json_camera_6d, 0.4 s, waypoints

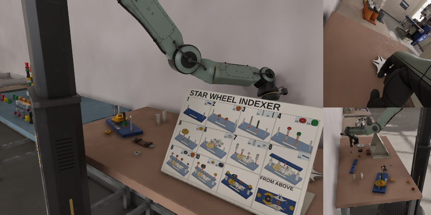R 454 136 957, 1 96 27, 26 26 -93, 21, tips 22 28 129, 23 84 131, 8 52 89, -13 48 79. Base. Camera 442, -1 -96 -27
{"arm": {"position": [0.454, 0.136, 0.957], "rotation": [0.965, -0.078, 0.251, 0.263, 0.261, -0.929], "gripper": 0.021, "thumb": [0.022, 0.028, 0.129], "index": [0.023, 0.084, 0.131], "middle": [0.008, 0.052, 0.089], "ring": [-0.013, 0.048, 0.079]}, "base": [0.000, 0.000, 0.000]}

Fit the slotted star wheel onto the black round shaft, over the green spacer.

{"arm": {"position": [0.452, 0.179, 0.845], "rotation": [1.000, -0.007, -0.018, -0.015, 0.273, -0.962], "gripper": 0.021, "thumb": [0.022, 0.028, 0.129], "index": [0.023, 0.084, 0.130], "middle": [0.008, 0.053, 0.089], "ring": [-0.013, 0.048, 0.079]}, "base": [0.000, 0.000, 0.000]}
